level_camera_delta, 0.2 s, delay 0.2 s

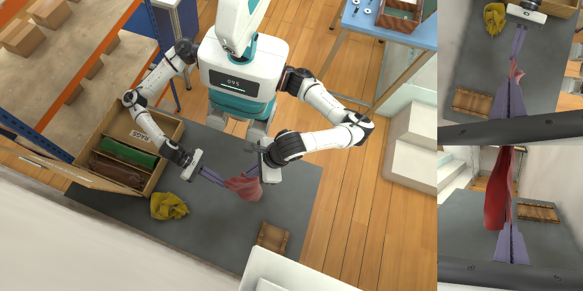R -3 1025 287, 80 45 -39, -42 -2 -91, 2. L 87 824 263, -30 95 3, 0 -4 100, 2. Base. Camera 1983, -2 91 41, 100 2 0

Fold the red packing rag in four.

R459485515506502519498 L497513496497507504499 B500500500
